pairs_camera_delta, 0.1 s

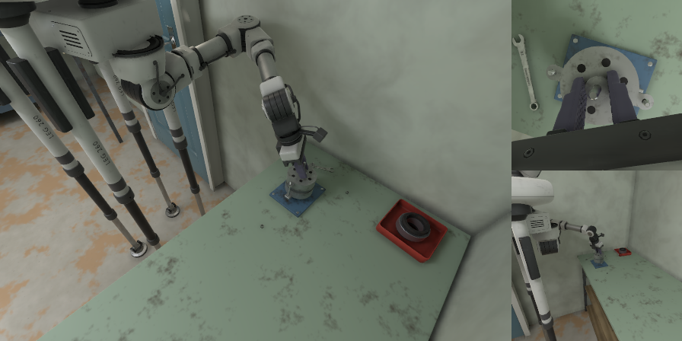R 141 0 698, 39 69 60, -26 71 -65, 24. Base. Camera 624, 1 -68 -74

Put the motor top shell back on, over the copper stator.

position x=+0 y=+0 z=+0 rotation rx=+0.0 ry=-0.1 rz=+0.0 grip=+22 | base forward=+0 left=+0 turn_left=+0.0
